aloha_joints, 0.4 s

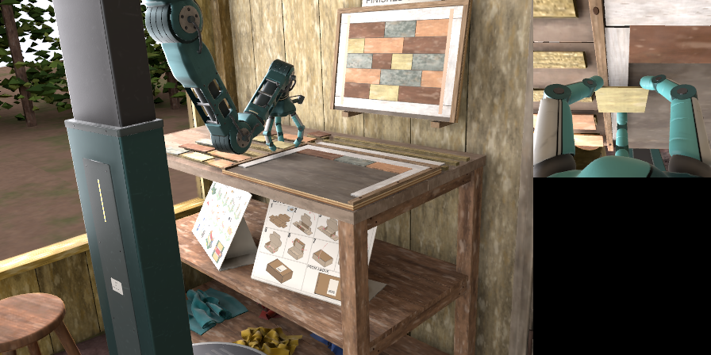R joints -3 20 110 31 -98 140, 505 76 55, 6 0 -100, -57 -82 -4, 66, tips 0 -40 152, 34 20 152, -38 22 153. Torso joints 617. Base. Camera -708 -1062 452, 67 68 -29, 69 -72 -8
[-0.046, 0.344, 1.924, 0.541, -1.711, 2.445, 0.45, 0.000, -0.040, 0.152, 0.034, 0.020, 0.152, -0.038, 0.022, 0.153, 0.617, 0.000, 0.000, 0.000]

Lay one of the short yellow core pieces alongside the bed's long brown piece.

[0.090, 0.317, 1.889, 0.601, -1.716, 2.320, 0.35, 0.000, -0.038, 0.152, 0.031, 0.018, 0.152, -0.031, 0.018, 0.152, 0.617, 0.000, 0.000, 0.000]
